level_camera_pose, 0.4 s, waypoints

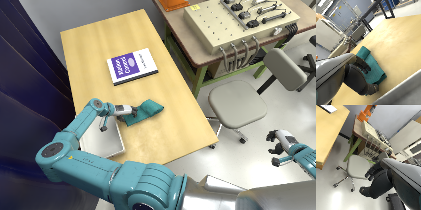R 440 728 179, 0 100 0, 19 0 98, 31, tips 15 24 124, 21 70 125, 4 70 125. L -182 850 361, 6 100 3, -91 7 -41, 46, tips 15 -16 124, 21 -77 126, 4 -77 126. Base. Camera 1616, -3 89 45, 100 3 0
R610682295500600500519500598031t500500500i500500500m500500500 L454712340506600503409507459046t500500500i500500500m500500500 B500500500

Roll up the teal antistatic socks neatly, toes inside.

Rt500500501i500499500 L454713340506600503409507459037t500495500i500505500m500505500
